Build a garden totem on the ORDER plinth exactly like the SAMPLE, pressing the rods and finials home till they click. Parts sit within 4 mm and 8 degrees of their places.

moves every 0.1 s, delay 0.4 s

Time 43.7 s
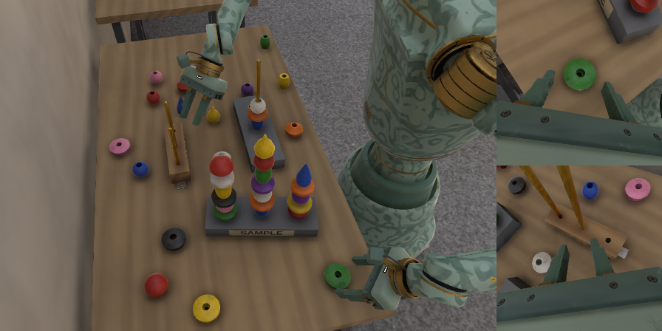C552 R458684432462577448420500560034e515611515 L549699333446577535554500584074e647640330

hold
hold
R495501493
R491502486
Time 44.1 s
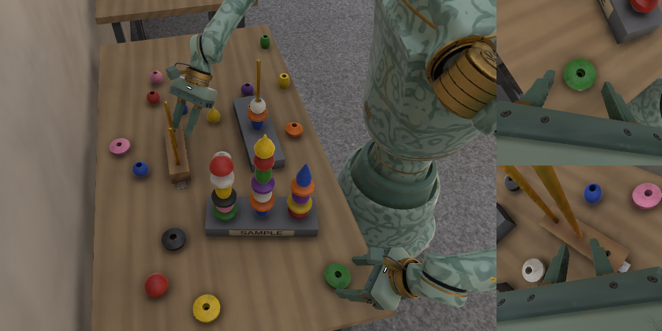C552 R453689429466577446416500554034e515622511 L549699333446577535554500584074e647640330

R490503483
R491503485
R494502490
R497501495
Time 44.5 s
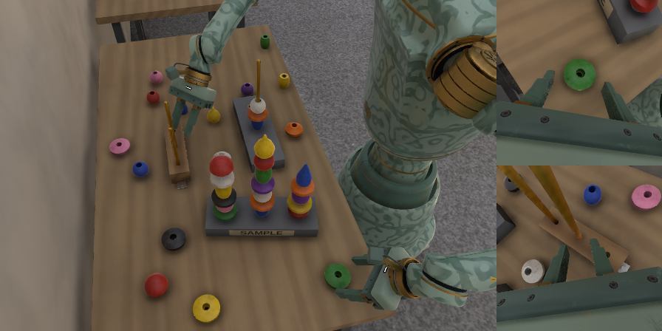C552 R452689427466577446416500554034e515624507 L549699333446577535554500584074e647640330

hold
hold
R500500500500500500466
hold
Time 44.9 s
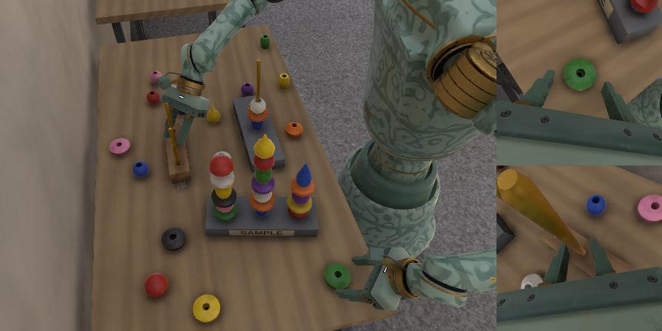C552 R448690422466577446416500554034e516628501 L549699333446577535554500584074e647640330

hold
hold
R501499500 L499499501500499500500
R501496500 L494496504500498500500
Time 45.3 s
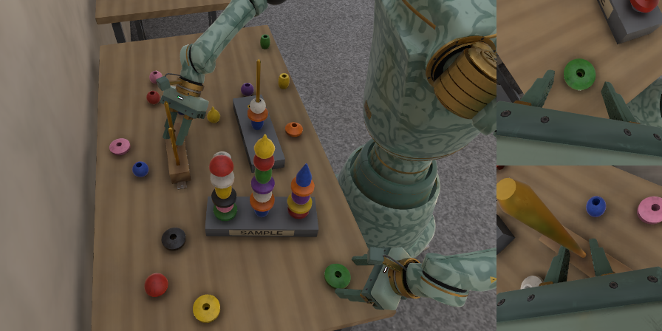C552 R448690422466577446416500554009e516628500 L549699333446577535554500584074e647640330

R500491500 L487491509500496500500
R500484500 L477483513500495500500
R501479500 L469476516500494501460e480493484
R501476500 L464470518500494501500e473492481
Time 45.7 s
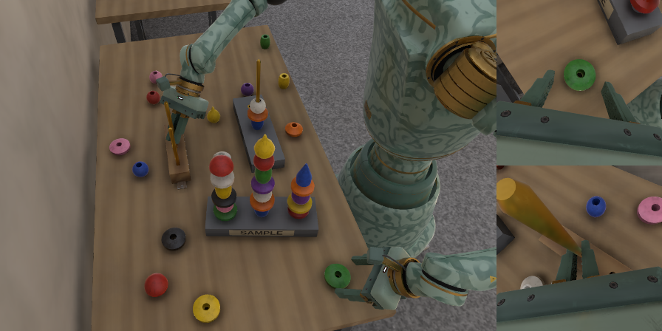C552 R448690422465577446416500554009e516628500 L548699333446577534553500585074e647640330

R501475499 L462467518500494500500e468488478
R507476495500503500500e499475502 L462464516500494500500e464486479
R514479491500507500500e500467499 L463463514500494501500e462486481
R520484488500509500500e502465494 L464461513500494501500e461485483
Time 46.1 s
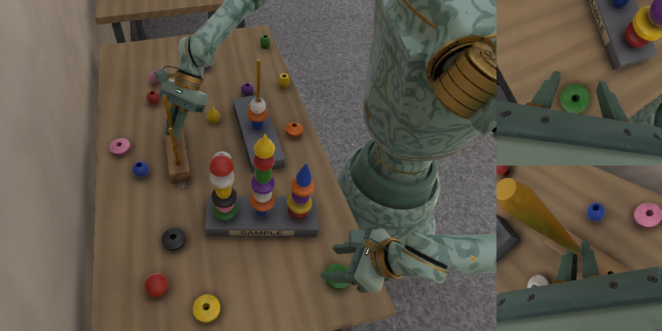C552 R448682422465577446416500554009e515623502 L536690340443577529546500589034e639636324

R522488486500508500500 L465460512501493500500e460484485
R523492486500508500500 L465458510501492500500
R523493487500509500500e506475486 L466458508500491501500
R523493489500509499500e506480488 L467457508500489501500
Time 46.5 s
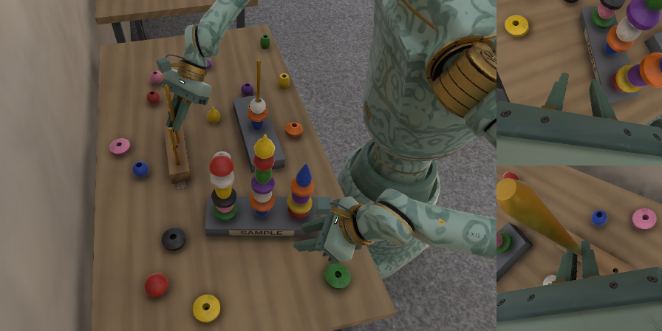C552 R453674418461577449420500561009e515611501 L520674346441577524538500592034e623630315

R524493491500508499500e507480489 L467457509500488500500
R526494493500509500500e507481489 L466458512500486500500
R528495495500509500500e504489494 L466461515500485501500
R530496497500510500500e504490497 L465467522500485501500
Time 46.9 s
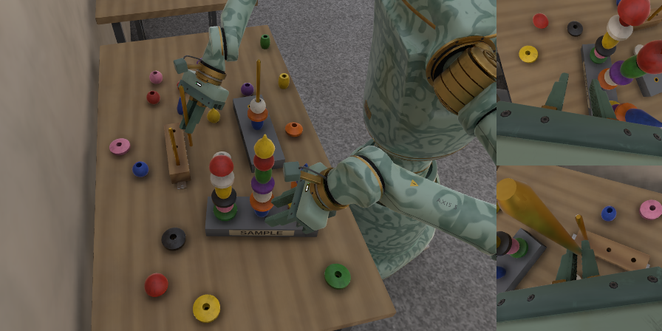C552 R462671413455577454429500570009e518600496 L505657349438577517526500597034e605621311

R533498501500510500500e506487493 L465473529500486501500
R536503504500511499500e506486492 L465483535500486500500
R538505507499511499500e508486489 L466490539500486501500
R541510512500512499500e507490489 L469500542500487501500
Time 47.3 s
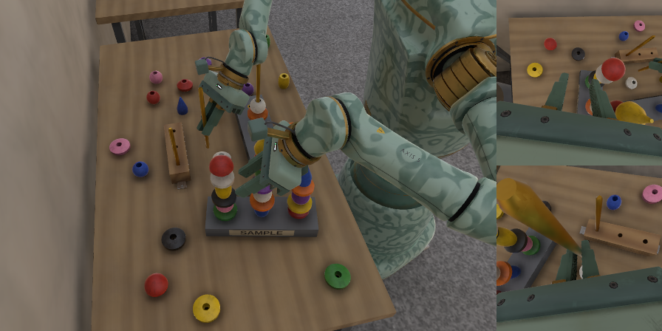C552 R472669411450577460437499578009e520595493 L493642354436577505508500600034e590612311

R542510515500513500500e504495493 L471505544500487501500
R542511518500513500500e501502494 L474512544500487500500
R539510519500512500500e502500493 L476518543500487500500
R529510515500510499500e500504494 L479524542500487500500
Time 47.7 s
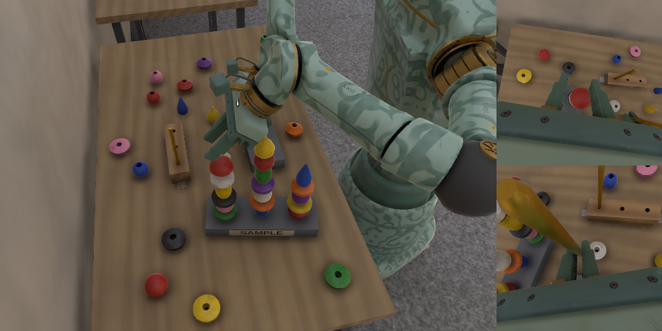C552 R487671413444577468450500586009e522589490 L478636369436577492487500599034e566597321

R518511509500507499500e496512495 L483528540500487501500
R508508505e496511499 L486534537500487501500e479504528
Re498506500 L488538535500486500500e471513549
L490540533500485500500e473517553
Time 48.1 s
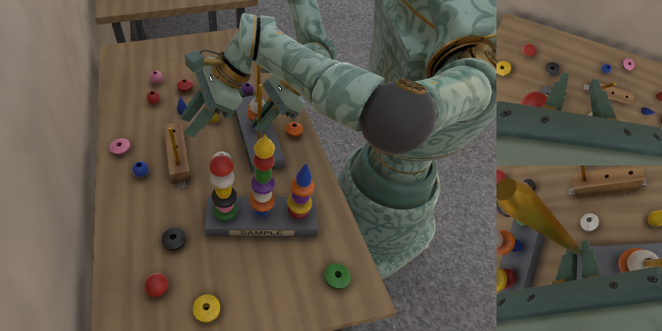C552 R504675420439576477465500594009e524588487 L467641388439577480469500595034e545590339

L493543532500485500500e477521553
L495547527500486500500
L495549522500485500500
L496547514500486500500
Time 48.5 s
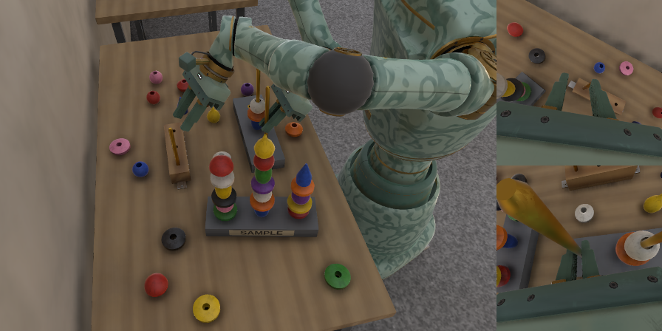C552 R507678422439577480470500595009e523592486 L460655403444577468450500587034e531592360

L498544507500487500500
L499535498501490500500
L499523493501493500500
L500511493
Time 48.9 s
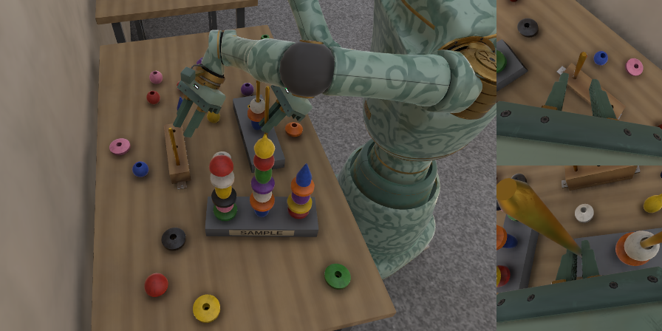C552 R506678422439577480470500595009e523592486 L457675414453577457432500574034e523603382

hold
hold
hold
R499503501e498506501
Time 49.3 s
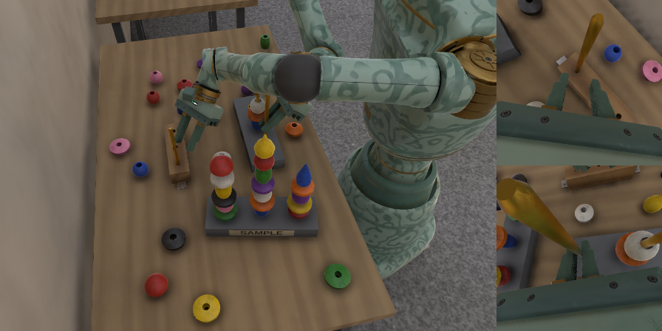C552 R506678422439577480469500595009e523592486 L456688413459577451423500564034e521615390

R498507502e495513503
R498509502e494516504
R500510501e495516502 L500500500
R500511500e496514501
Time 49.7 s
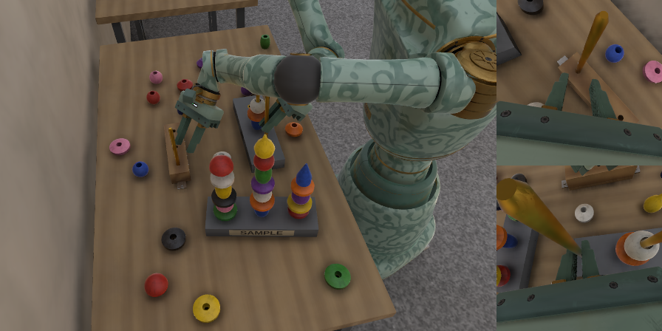C552 R506679422439577480470500595009e522593486 L456688413459577451423500564034e521615390

R501512500e496518500
R501508500e497515500
Re499506500
hold
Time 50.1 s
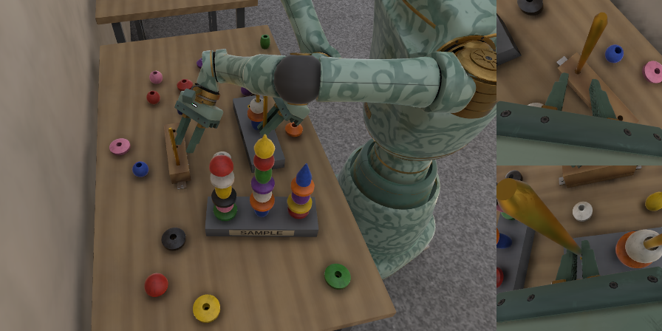C552 R506683423439577480469500595009e520598488 L456688413459577451423500564034e521615390

hold
R500506500 L496501493
R500512500501501500500e497518500 L491502486
R500513500e496522502 L489503484
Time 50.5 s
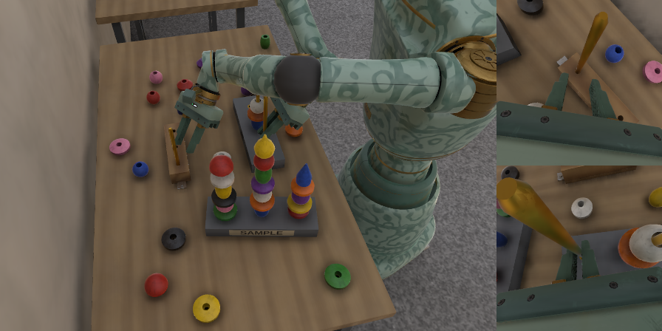C552 R506686422439577480469500595009e519603488 L456688413459577451423500564034e521615390

R499510500e497518503 L489503486
R499507500 L493502491
R499509500 L497502495
R498508501499500500500
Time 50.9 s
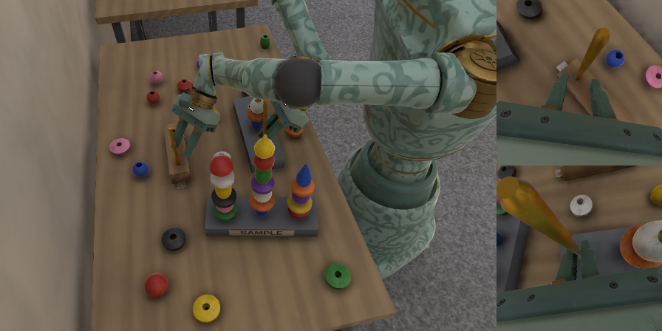C552 R506689422439577481470500595009e519606488 L454689409459577451423500564034e521616389

L498501500
R498509501
hold
hold
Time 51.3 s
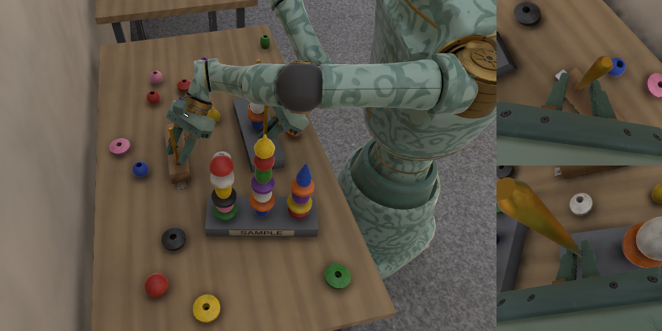C552 R506690422438576481470499595009e518610489 L452690406459577451423500564034e521618387

hold
hold
L498501500
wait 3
R499503501
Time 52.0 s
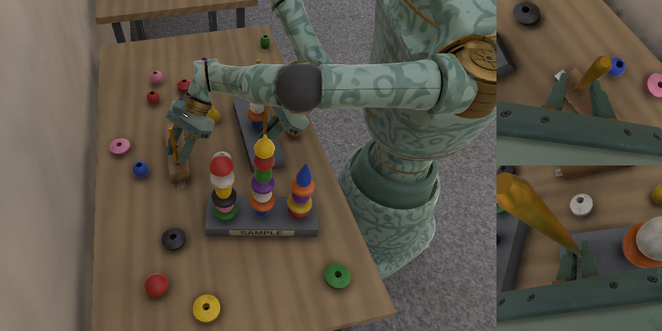C552 R506690422437576481470499595009e518610489 L451690406459577451423500564034e521618388

R500499501
R501498501
hold
hold
hold
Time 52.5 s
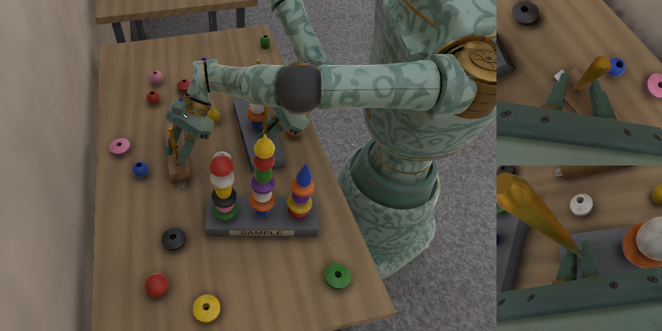C552 R506690422438576481470499595009e518610489 L451690406459577451423500564034e521619388

R500498501500500499513 L501500500499500500466
hold
hold
hold
R502499500
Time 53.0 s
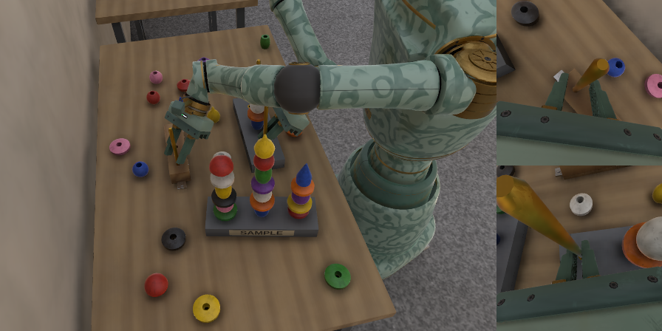C552 R506690422438576481470499595009e518610489 L451690406459577451423500564034e521618388

R508497502
R516493505500501500500
R522486511500502500500
R523480519500503500540
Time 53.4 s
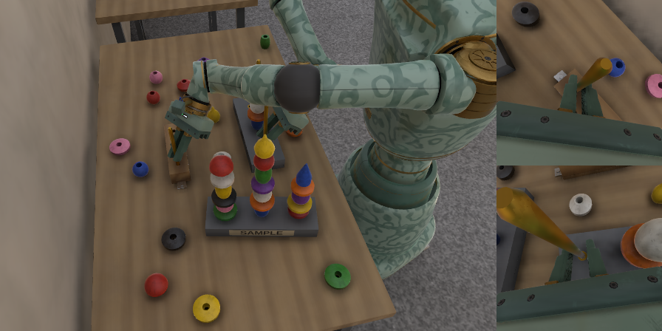C552 R506690422439577481470499595022e518610489 L451690406459577450423500564009e521619388

R517476531500504500540
R509473541500505500540
R497474548500506500514
R487479550501506500500 L500499500
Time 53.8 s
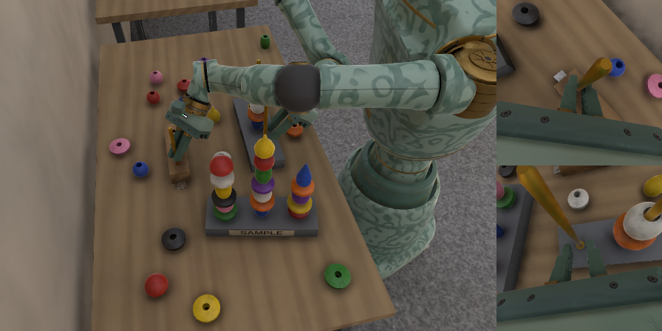C552 R514684427438576482472500596024e518604490 L451690406459577451423500564009e521619388

R479487551501504500500 L500496500
R474494550501503500500 L500491500
R470503548 L500484500
R467510544e509513557 L500479500
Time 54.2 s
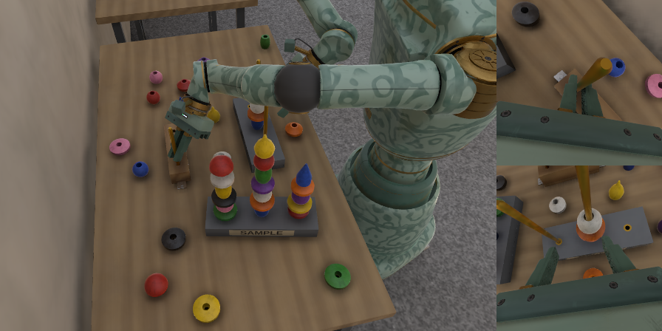C552 R515675443437576485478500598068e518595500 L451690406459577451423500564009e521619388

R463515540500499500500e512515552 L501477500
R461516535e512515543 L501476502
R458515531500499500500e512523539 L504478511500503500500
R454512528501499501500e511524532 L507478523500507500500
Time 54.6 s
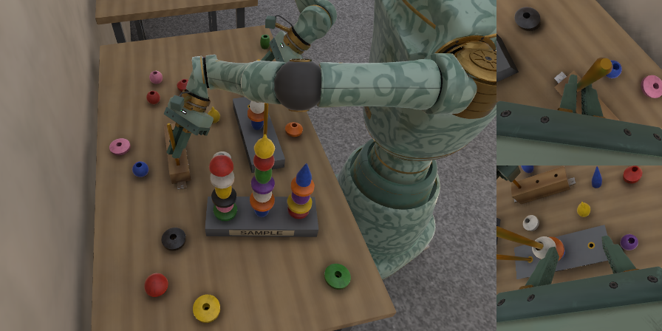C552 R504674463437577488481500598068e520594525 L451686406459577451423500564009e521616387

R453511526 L513482538500511501500
R454513524 L517489548500514500500
R455516523 L518492551500515500500e502489519
R456519523e502520507 L520494551500515500500
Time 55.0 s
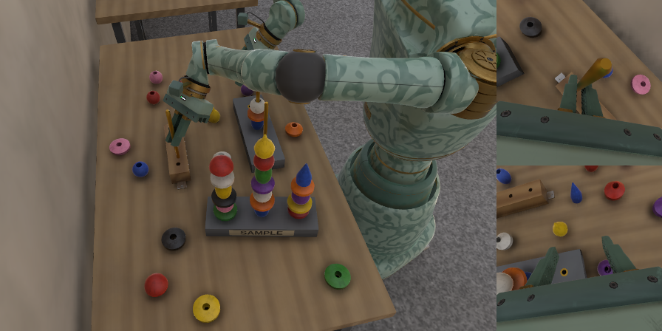C552 R486680477438577487480500598068e525602544 L451677409457577452426500567009e522611386

R460521521 L524495551501516500500
R465521518500499500500 L528497549501516500500
R474517511 L532502544500517500500
R483512505 L537507540500518500500
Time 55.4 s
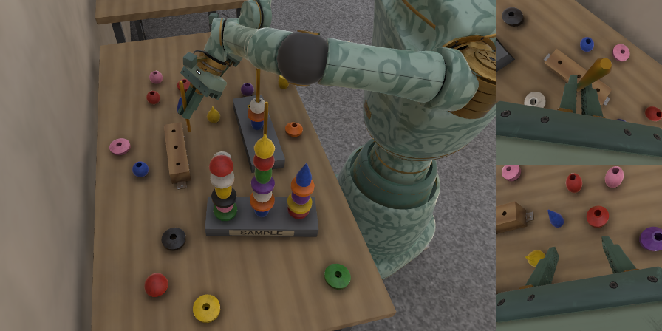C552 R467687487437577487479499598068e527608551 L458672429448576461440500580009e522605391

R492506501 L544507534500518500500
L548506527500517499500
L547506520500516499500
L543506516500515500500
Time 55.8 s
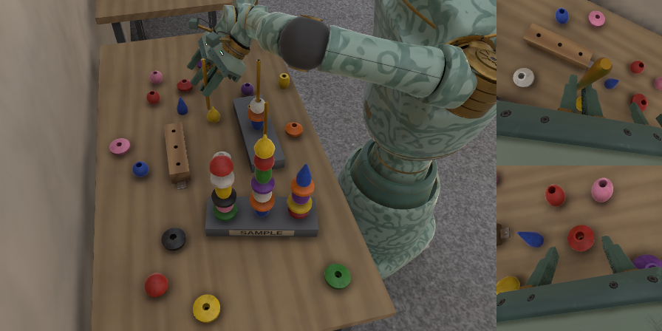C552 R453696494438577486478499598068e526617549 L472673451439576477465500594009e523602399

L532507512500512500500
L520509508500508500500
L509507504500504499500
hold
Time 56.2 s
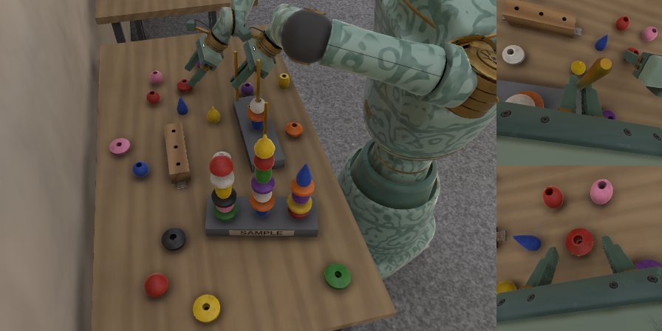C552 R452696494437577486478499598068e525617549 L491675460436576492488500599009e524600401

L500499500
hold
hold
hold
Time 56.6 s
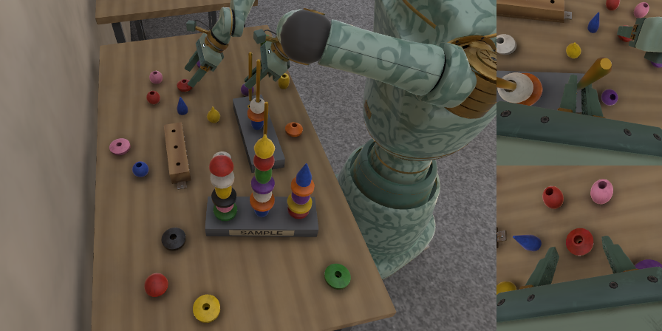C552 R452696494437577486478499598068e525617549 L497678463436577497496500600009e524601402

L501499499
L502499499
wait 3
L501507500
L501515500
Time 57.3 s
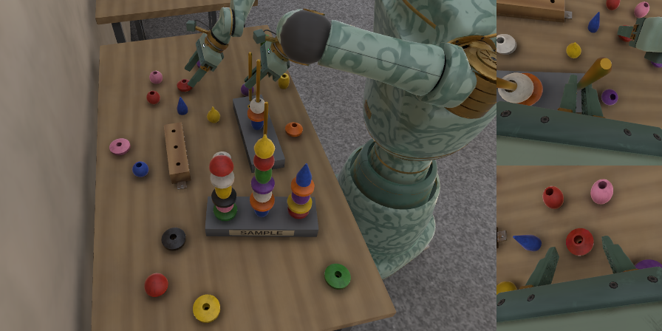C552 R452696494437577486478499598068e525617549 L497678462436577497496500600009e524601401

L501518500
L501515500
L501508500
L501502500
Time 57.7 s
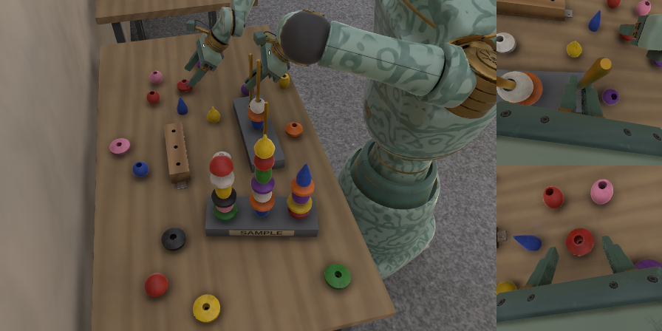C552 R452696494437577486478499598068e525617549 L497681462436577497496500600009e524604402

hold
hold
L501506500
L501512500
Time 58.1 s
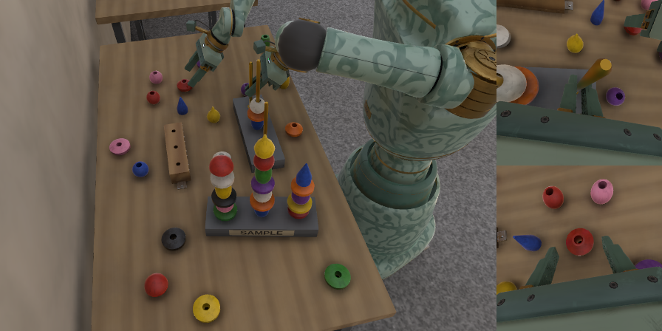C552 R452696494437577486478499598068e525617549 L497685462436577497495500600009e523607403

L500513500
L499509500e498514497
L499507500e498515495
L499508500e498515496
L499508500500500500500
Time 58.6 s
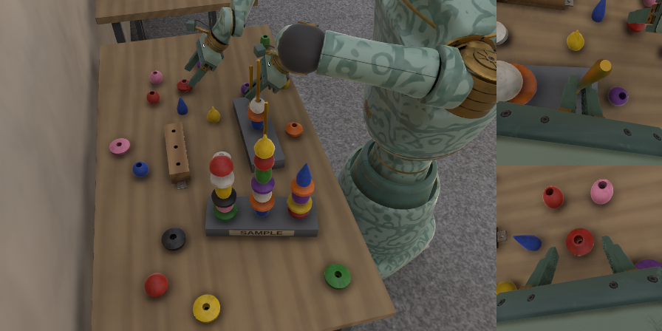C552 R452696494437577486478499598068e525617549 L497689462436577497495500600009e523609403

hold
hold
L499508500
hold
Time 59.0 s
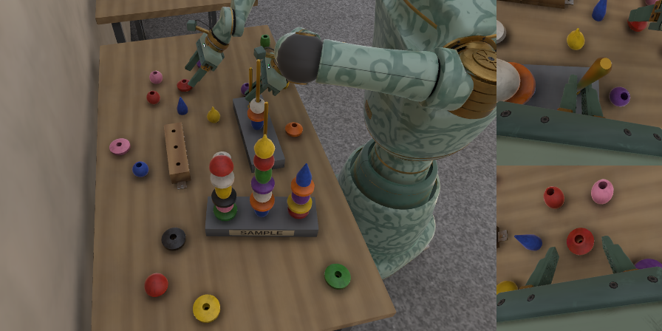C552 R452696494437577486478499598068e525617549 L497690462435576497495500600009e523613402

L500503500
L501498500
L501497500
hold
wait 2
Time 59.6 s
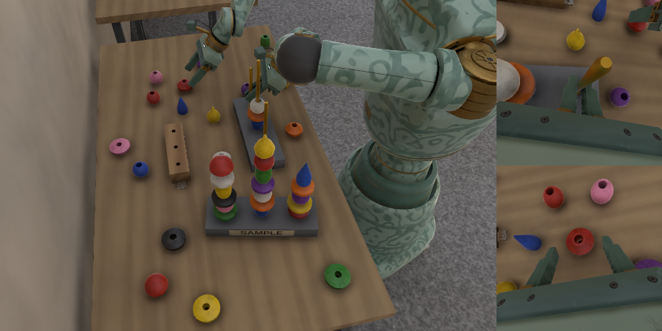C552 R452696494437577486478499598068e525617549 L497690462435576497495500600009e522613402

L501497500500500500513
hold
hold
hold
R501500501 L502500500
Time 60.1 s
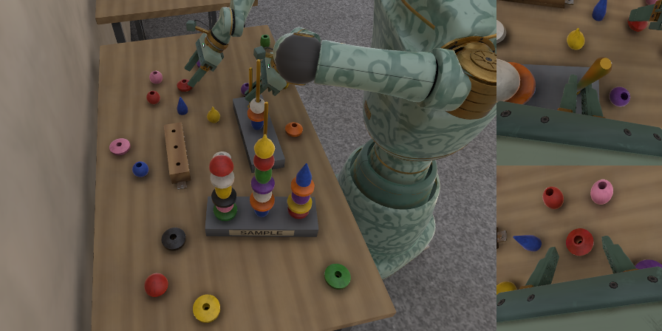C552 R452696494437577486478499598068e525617549 L497690462435576497495500600009e522613402

R503499506499501500500 L508498500500501500500
R506497513 L516493500500502500500
R511494522500502500500 L526485498500504500500
R515493530 L533477494500506500540
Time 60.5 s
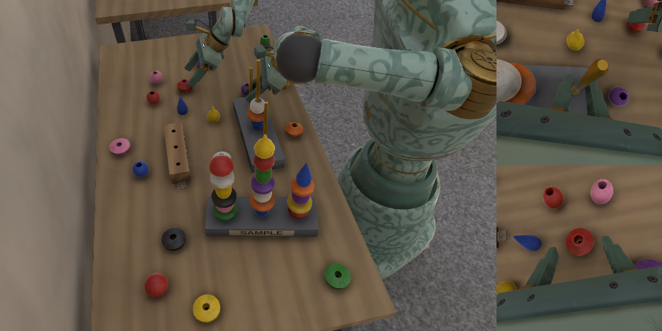C552 R452696494437577486478499598068e525617549 L497689462435576497495500600022e522613402

R519493537500501500500 L530467485500509500540
R520494540500501500500e530501534 L522460477500511500540
R519499537500500500500 L510458469500511499520
R516504532501498500500 L500459465499511499500
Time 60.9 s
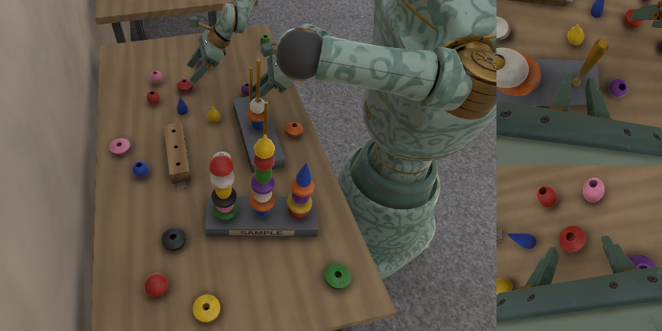C552 R454695499437577487480500598068e528617554 L503686462435576499499500600022e523610402

R511507523 L493460462499512500500
R506507515500499500500 L489461461500512500500
R503505507 L487464461500512500500
L488468463500512500500
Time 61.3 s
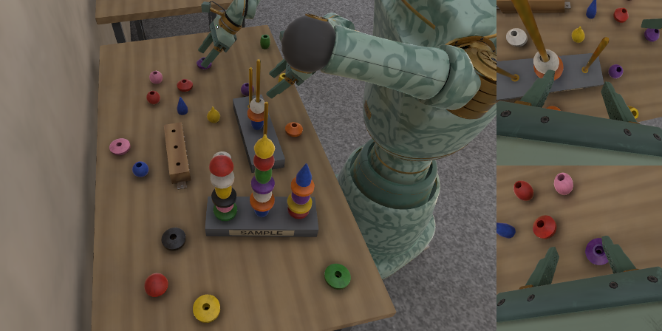C552 R462693515437577487481500598068e540617567 L512671454436576509513500599074e524597388

L490472465500511501500
L493474466500511500500
L497477467499512500500
L500479468499513500500
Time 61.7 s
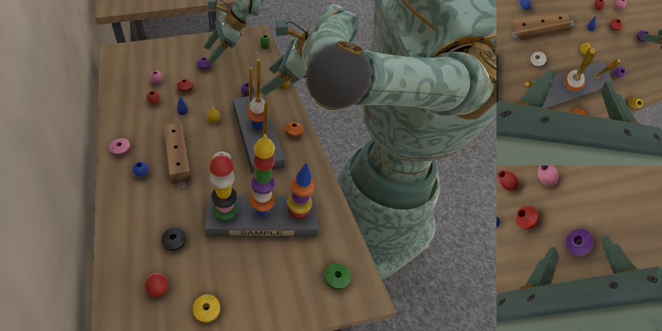C552 R466696522437577486479500598068e545618572 L508653436439577521533500594074e535592352

L504481468500513501500
L507483467500513501500
L512487466499514500500
L515490465499514500500
